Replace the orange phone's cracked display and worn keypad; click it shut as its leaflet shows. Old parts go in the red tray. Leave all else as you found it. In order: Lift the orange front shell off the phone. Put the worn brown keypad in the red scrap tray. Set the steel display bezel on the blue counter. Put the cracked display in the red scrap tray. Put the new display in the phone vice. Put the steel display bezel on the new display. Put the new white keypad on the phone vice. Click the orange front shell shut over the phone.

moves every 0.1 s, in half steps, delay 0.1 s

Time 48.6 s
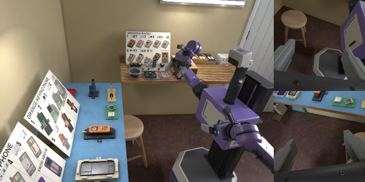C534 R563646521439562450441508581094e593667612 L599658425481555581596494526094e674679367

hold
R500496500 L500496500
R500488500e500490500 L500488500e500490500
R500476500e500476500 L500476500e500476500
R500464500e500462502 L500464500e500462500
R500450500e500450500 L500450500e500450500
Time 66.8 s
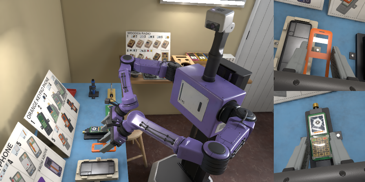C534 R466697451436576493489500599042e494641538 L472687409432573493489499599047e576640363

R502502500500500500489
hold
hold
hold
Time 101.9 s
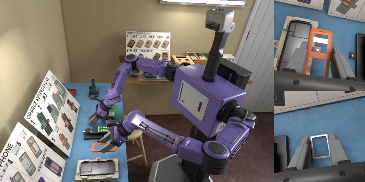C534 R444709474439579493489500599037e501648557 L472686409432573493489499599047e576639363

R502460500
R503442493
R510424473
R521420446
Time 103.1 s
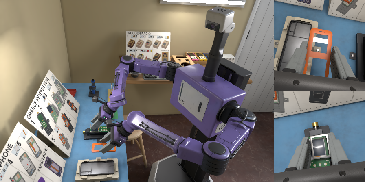C534 R453695452438579494489500599037e494643538 L472687409432573493489499599047e576640363

hold
hold
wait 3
R502502500
R502504500
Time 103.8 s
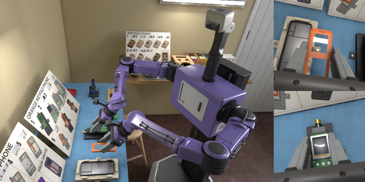C534 R454697450439579493489500599037e494644537 L472686409432573493489499599047e576640363

R502508500
R500510500
R500508500
hold
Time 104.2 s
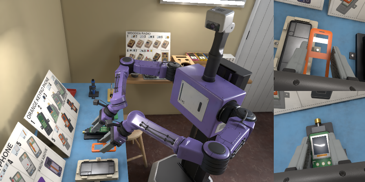C534 R454698450438579493489500599037e494644536 L472686409432573493489499599047e576640363

hold
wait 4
R500502500500500500511
hold
hold
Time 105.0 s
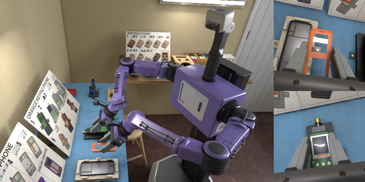C534 R454698450438578493489500599037e494644536 L472686409432573493489499599047e576640363

hold
R503490503500504498500
R506474509501510496500
R513462524500524490500
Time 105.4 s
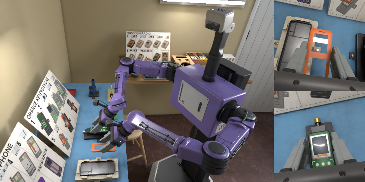C534 R454698450439579493489500599048e494644536 L472686409432573493489499599047e576640363

R522458546500546482500
R530464563498564474500
R537472574495576468500
R539480575492582465500
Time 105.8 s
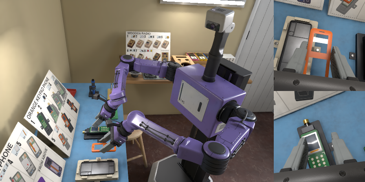C534 R457692457447584506513501599048e494640536 L472686409432573493489499599047e576640363

R539486573488586466500
R538492571484586467500
R536496570481588469500
R536500570477588472500
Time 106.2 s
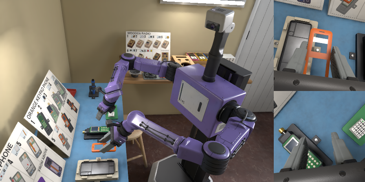C534 R462690466465592519550501587048e494638539 L472686409432573493489499599047e576640363

R536504572474586475500
R537508574472586477500
R537512576469586480500
R537520576470582484500
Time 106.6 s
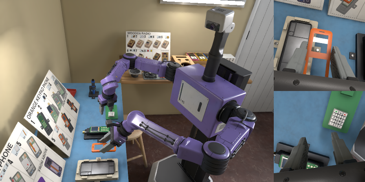C534 R467691477487598517583501556048e497642549 L472687409432573493489499599047e576640363

R534530572471576488500
R529538557478560493500e551530581
R519542539485540495500e539526557
R511536520491522498500
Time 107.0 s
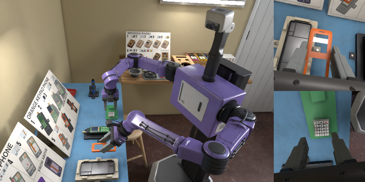C534 R473695489499600503599500514048e504647564 L472686409432573493489499599047e576640363

R504524509
hold
hold
hold
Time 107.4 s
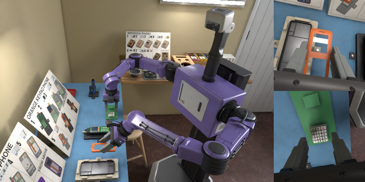C534 R474699491500600500600500508048e507649568 L472686409432573493489499599047e576640363

hold
R500518500500500500494
R500534500500502500500
R500544500
R500542500
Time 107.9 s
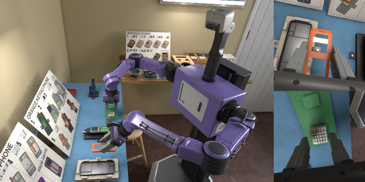C534 R474700491500600500600500508042e507650568 L472686409432573493489499599047e576640363

R500530500
hold
hold
R502502500500500500489
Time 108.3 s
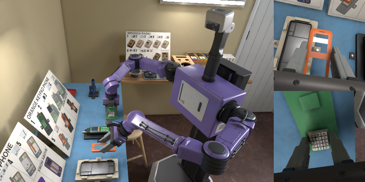C534 R474707491500600500600500507042e508651568 L472686409432573493489499599047e576640363

hold
hold
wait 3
R500492500
R500480500
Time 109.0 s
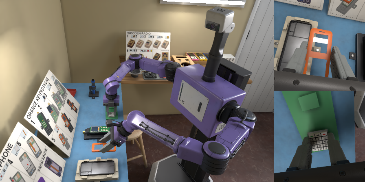C534 R474707491500600500600500507033e508651568 L472686409432573493489499599047e576640363

R500460498500496500500
R498440492500488500500
R496428474500462500500
R494424452500436500500
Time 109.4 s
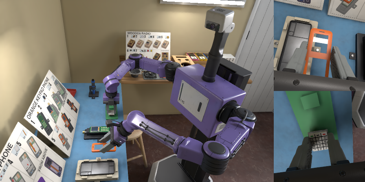C534 R474702491500600500600500509033e507650568 L472686409432573493489499599047e576640363

R491438432500416500500
R489456423500406500500
R490476416500402500500
R490486416500400500500e462490422
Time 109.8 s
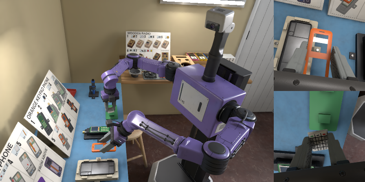C534 R473693484500600500592500539033e502647560 L472686409432573493489500599047e576640363

R490494416500400502500e467492423
R487500415500400502500
R489504412498398500500
R488512410498400500500
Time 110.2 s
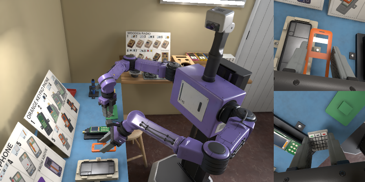C534 R471691469500600500554499584033e497645548 L472686409432573493489500599047e576640363

R489520412498406500500
R490532418498416500500
R493540440500438500500
R496540462498462500500
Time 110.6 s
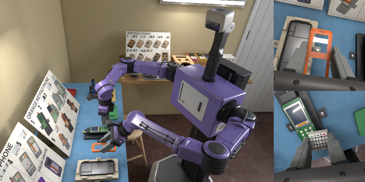C534 R469693456501600500506500600033e494644536 L472686409432573493489499599047e576640363

R497532484498482502500
R499518494498492502500
hold
hold
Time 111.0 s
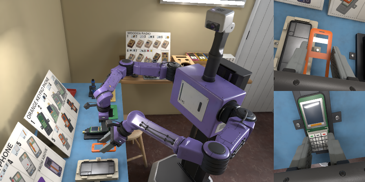C534 R469698451500600500489500599033e493645531 L472686409432573493489499599047e576640363

hold
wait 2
R500502502
hold
R500506500
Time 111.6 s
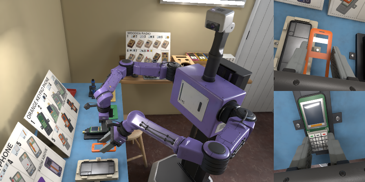C534 R469699451500600500489500599033e493645531 L472686409432573493489499599047e576640363

R500506500
hold
hold
hold
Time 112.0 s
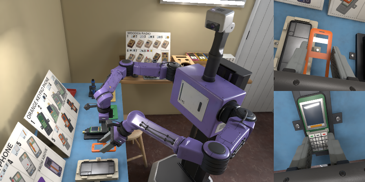C534 R469700451500600500489500599033e493646532 L472686409432573493489499599047e576640363

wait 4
R500502500500500498515
hold
hold
hold
R500490500500500502500
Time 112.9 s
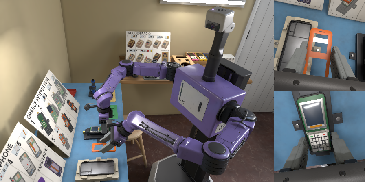C534 R469700451501600500489500599048e493646532 L472687409432573493489499599047e576640363

R501472504
R495454515500500510500
R486438538498500519500
R478436558496500529500 L497498513
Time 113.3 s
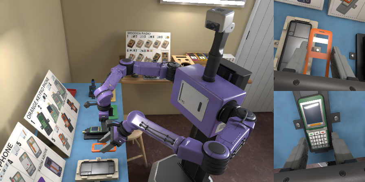C534 R468696452498600500489500599048e493644532 L472687409432573493489499599047e576640363

R470440576496500538500e519480586 L492496537
R467450585495500542500 L482496565
R466458589495500544500 L474496594
R465466592496500546500 L470500613
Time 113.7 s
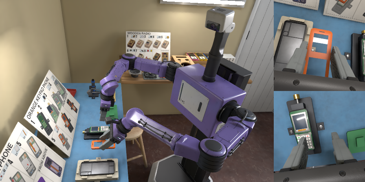C534 R464687463479598497489500599048e495641544 L470686414432573493489499599047e574639365

R465470594496500546500 L466504624
R464476596496502546500 L466510626
R464478598496502546500 L466518624
R464482596497500542500 L470526615
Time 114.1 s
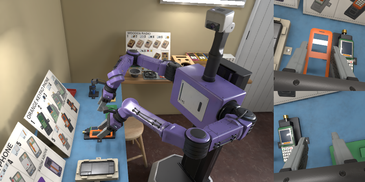C534 R458682478455589495489501599048e502640560 L465687433433574493489500599047e564639378

R466486587497500533500 L475532600
R474490569499500525500 L482536576
L488536550
L493532526
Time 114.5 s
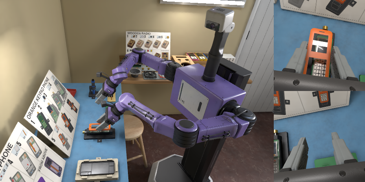C534 R453680491440580493489500599048e511642573 L460692448433573493489500599047e557641392

hold
L499510504
hold
hold
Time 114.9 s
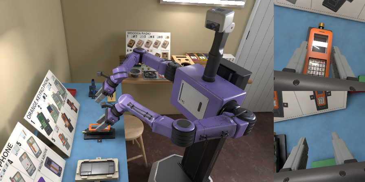C534 R452680492439579493489500599048e513642575 L460695450432573493489499599047e556643395

hold
R500500500
L500500500
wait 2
L500504500
L500508500500498500500
L500512500
L500512500
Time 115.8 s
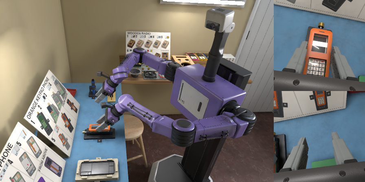C534 R452680492439579493489500599048e513642575 L460696450432573493489499599047e556644395

L500512500
L500512500
L502514500
L500516500
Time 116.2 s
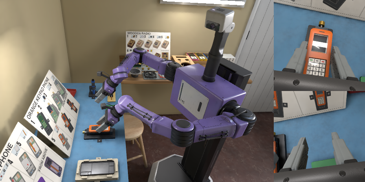C534 R452680492439579493489500599048e513642575 L460698450432573493488499599047e556645396

L500522500
L500526500
L500528500
L500526500
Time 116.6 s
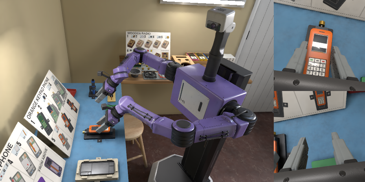C534 R453680492438579493489500599048e513642575 L460698450431572492489500599047e556645396

L500518500
L500508500
L500502500
L500496500
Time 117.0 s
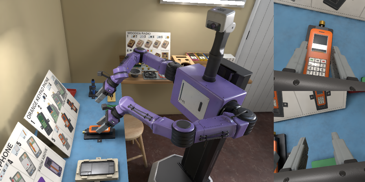C534 R453680492438579493489500599048e513642575 L460698450431572492489500599047e556645396

L500494500
hold
hold
hold
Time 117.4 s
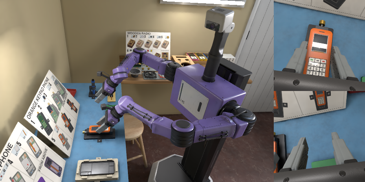C534 R452680492439579493489500599048e513642575 L460698450432573493489500599047e556645396

L500494500500500500519
hold
hold
hold
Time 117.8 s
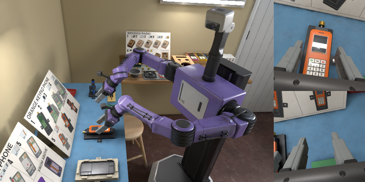C534 R452680492439579493489500599048e513642575 L460697450432573493489500599066e556645396

L502490500
L504470499
L515442493
L533420484
L556406473
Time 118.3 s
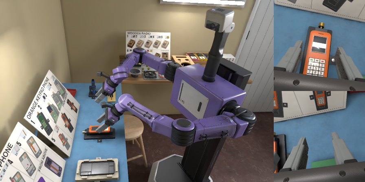C534 R452680492439579493489500599048e513642575 L460694450433573492489500599066e556643395

L575402467
L584410463
L580422464
L563444472
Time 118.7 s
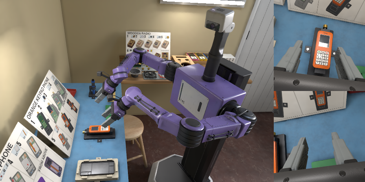C534 R452680492439579493489500599048e513642575 L468681447432573493489499599066e561633385

L541468483
hold
hold
L502498498
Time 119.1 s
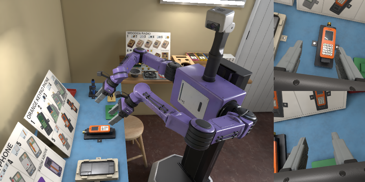C534 R452680492439579493489500599048e513642575 L478673442432573493489500599066e565628379

hold
hold
L500500500
hold
L500500500500502500500
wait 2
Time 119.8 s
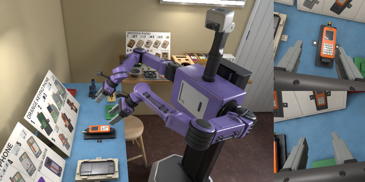C534 R452680492439579493489500599048e513642575 L478672442432573493489500599066e565628379

hold
hold
hold
hold
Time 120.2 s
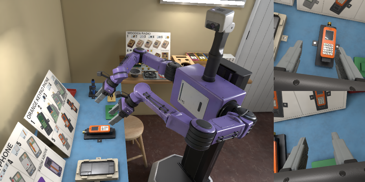C534 R452680492439579493489500599048e513642575 L478672442432573493489500599066e565628379

hold
hold
hold
hold
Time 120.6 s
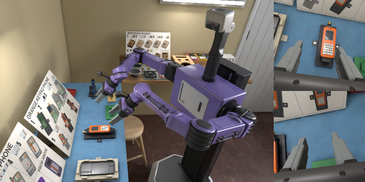C534 R452680492439579493489500599048e513642575 L478672442432573493489500599066e565628379

done
